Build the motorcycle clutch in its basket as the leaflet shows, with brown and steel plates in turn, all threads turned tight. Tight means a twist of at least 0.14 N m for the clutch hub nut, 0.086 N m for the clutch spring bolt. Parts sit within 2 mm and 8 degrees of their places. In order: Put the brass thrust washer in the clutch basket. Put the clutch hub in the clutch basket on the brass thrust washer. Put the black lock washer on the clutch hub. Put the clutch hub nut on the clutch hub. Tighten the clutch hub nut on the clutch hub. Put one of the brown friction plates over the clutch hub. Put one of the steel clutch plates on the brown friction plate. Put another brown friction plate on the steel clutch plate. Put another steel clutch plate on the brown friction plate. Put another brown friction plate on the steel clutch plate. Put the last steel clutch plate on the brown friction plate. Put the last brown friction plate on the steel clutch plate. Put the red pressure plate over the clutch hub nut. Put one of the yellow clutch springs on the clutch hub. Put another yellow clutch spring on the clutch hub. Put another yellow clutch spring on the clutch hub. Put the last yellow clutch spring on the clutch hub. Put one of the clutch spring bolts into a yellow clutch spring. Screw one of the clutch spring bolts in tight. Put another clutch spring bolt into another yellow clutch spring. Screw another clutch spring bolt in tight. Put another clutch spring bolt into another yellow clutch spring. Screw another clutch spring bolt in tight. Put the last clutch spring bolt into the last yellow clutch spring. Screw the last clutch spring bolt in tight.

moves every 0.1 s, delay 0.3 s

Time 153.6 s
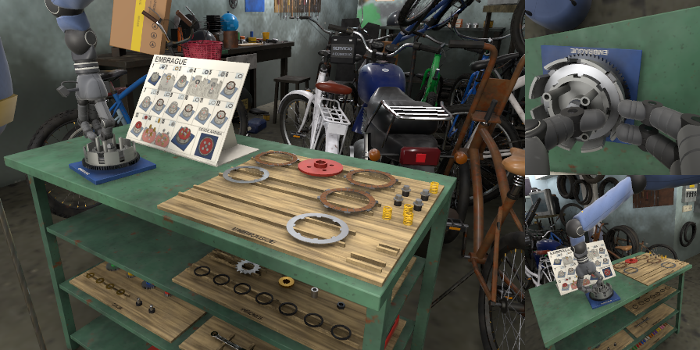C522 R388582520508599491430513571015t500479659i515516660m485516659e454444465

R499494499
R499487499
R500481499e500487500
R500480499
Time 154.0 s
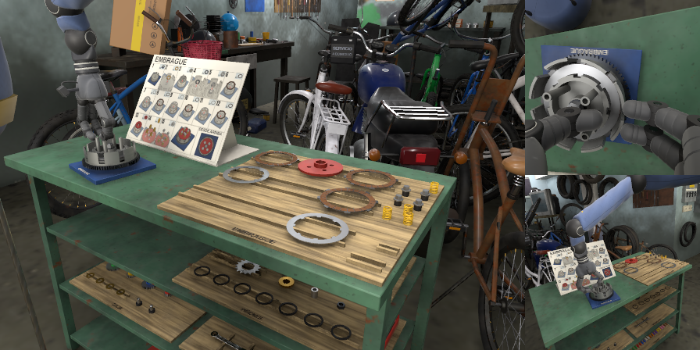C522 R388582520509599491430513571021t500477658i515521660m485521660e454444465

R499484499
hold
hold
hold
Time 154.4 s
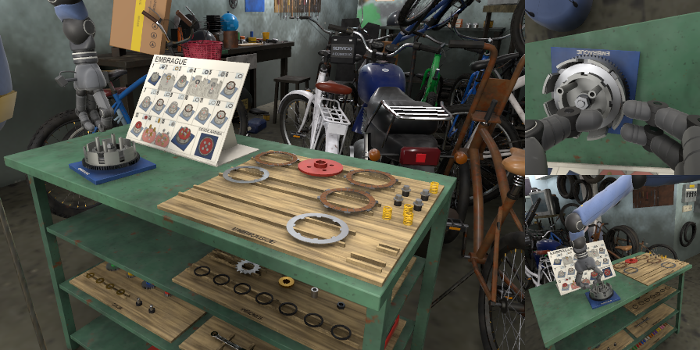C522 R388575520508599491430512570021t500477658i515521660m485521660e455439465

hold
hold
R508493498500499500500t500496501i500504501m500504500
R519488497500497500500t500488501i500513501m500512500
R533487496500492501500t500485506i500520511m500520511
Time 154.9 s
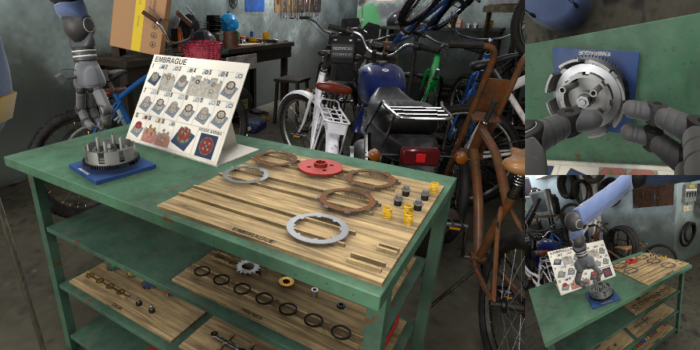C522 R388574520509599491430513571021t500477658i515521660m485521660e455438465

R543491494500487502500t500481515i500525518m500525518e540485494
R555493493500483503500t500475516i500521513m500522513e549483491
R561495492499481503500t500473510i500521506m500521506e550484489
R563495492499480503500t500472504i500523502m500526502e550485487
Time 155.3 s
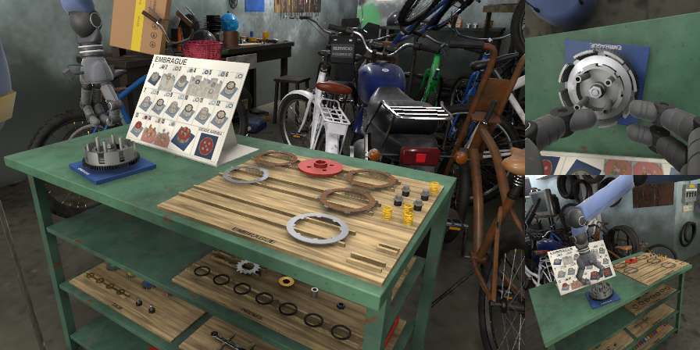C522 R395571520509599491426512567042t500467660i515532663m485532663e463434464

R563498492499480503500t500478500i500521501m500524501e549487485
R564498493500480503500t500486499i500517500e548487483
R564499493500480502500i500509500e547492482
R563499494501480502500t500497500m500502500e553504479
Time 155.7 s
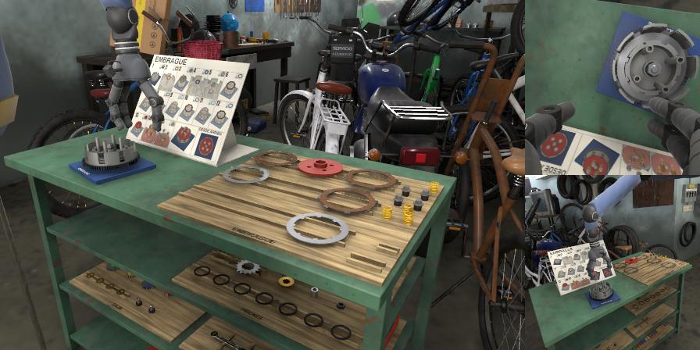C522 R420569517506600493411509545104t500435677i515561678m485562678e484426460

R564499496501480502500e558517476
R565501497500480502500e551513476
R564501499500479502500e545512476
R562502502501479501500e540513477
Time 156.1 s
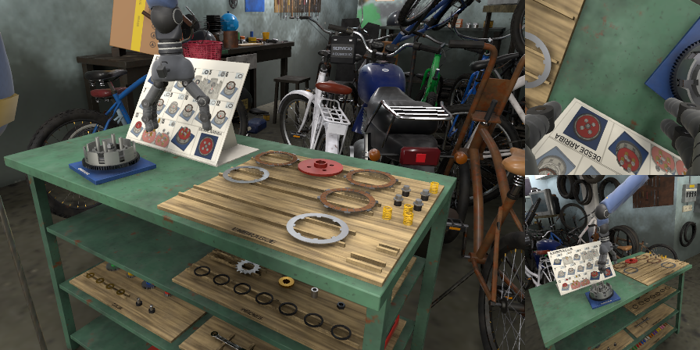C522 R447569515504600495401504516134t500421676i515578678m485577678e506422451

R562504504501480501500e535511478
R561505508501480501500e531516480
R559508512502481501500e525520484
R552514513502483501500e519526488
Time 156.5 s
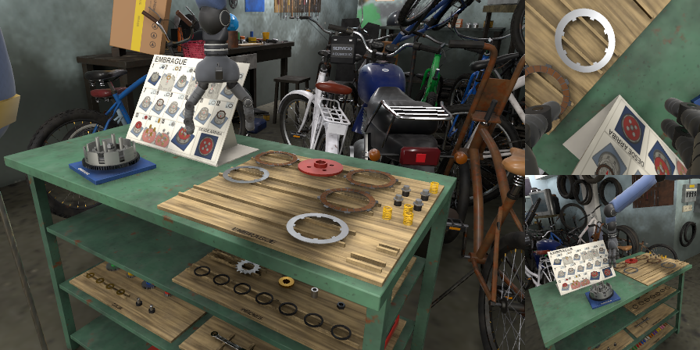C522 R474570514501600497401501486135t500420676i515578678m485578678e527427440

R542518512502486500500e509525495
R529522508501492500500
R517522505
R508518502501500499500
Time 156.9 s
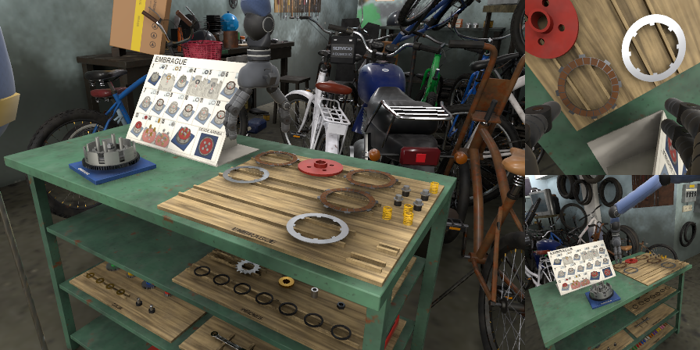C522 R499574519499600499409498459135t500420676i515578678m485578678e538433433

R502513500
R499506499
hold
hold
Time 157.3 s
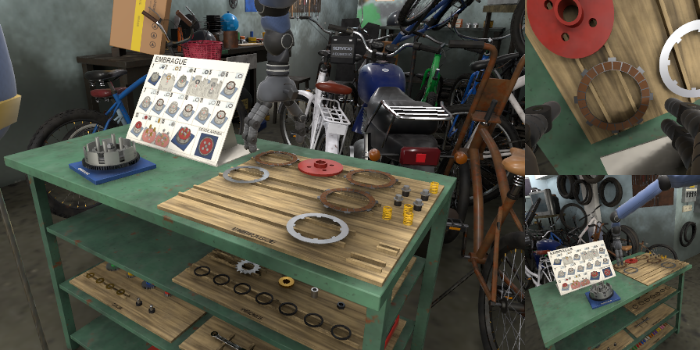C522 R508584522498600499412498453135t500420676i515578678m485578678e539441432

hold
hold
R498498500
R497498500
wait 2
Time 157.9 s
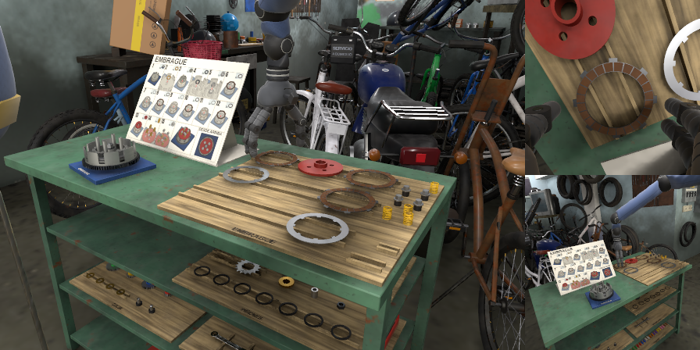C522 R509586522499600500412499453135t500420676i515578678m485578678e539442433

hold
R498508499
R496516498
R496518498
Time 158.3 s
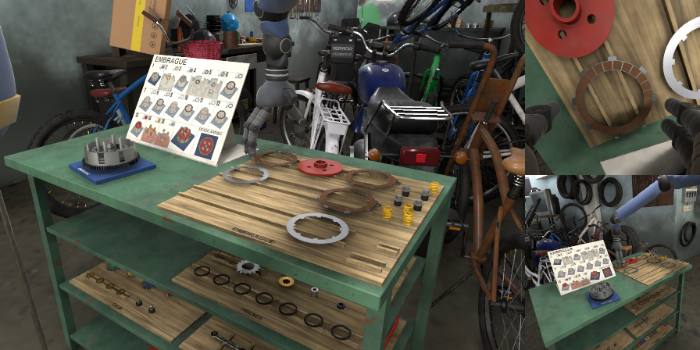C522 R508585522499600500412499453135t500420676i515578678m485578678e539442433

R498512499
R499505499
hold
hold
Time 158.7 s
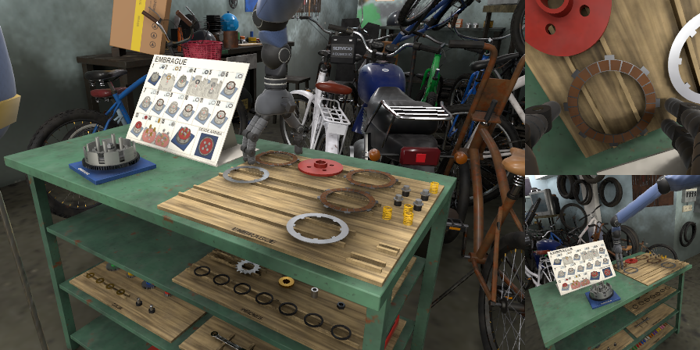C522 R507592522499600499412499453135t500420676i515578678m485578678e538446434

hold
R499499499
hold
hold
R500500499
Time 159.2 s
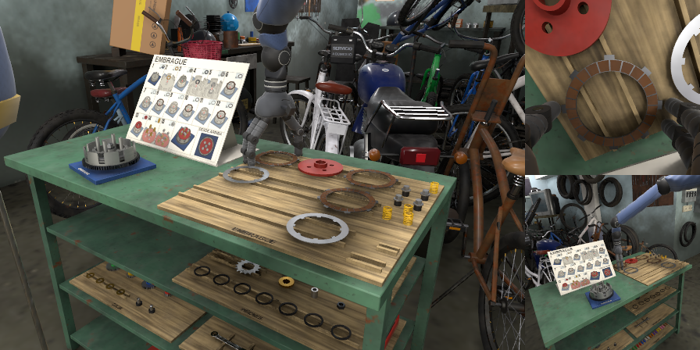C522 R507593522499600500412499453135t500420676i515578678m485578678e537447434

hold
Rt500501500
R499499498i500499500
hold
Rt500506502i500492502
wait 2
Rt500503500i500497500
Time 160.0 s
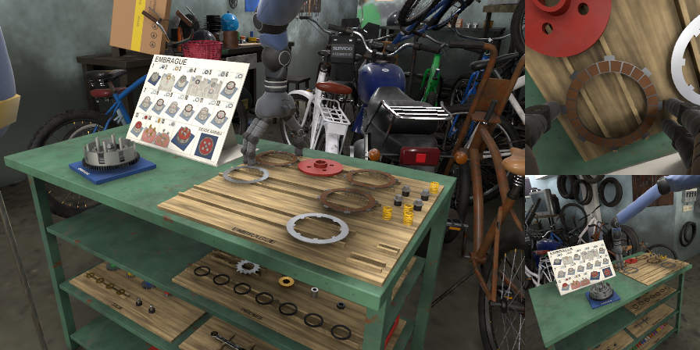C522 R507593521499600500412499453135t500421676i515578678m485578678e538447434

Rt500501500i500499500
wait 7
R499495499
R499489499
R499481500t500501500i500498500
R499476500e501486500
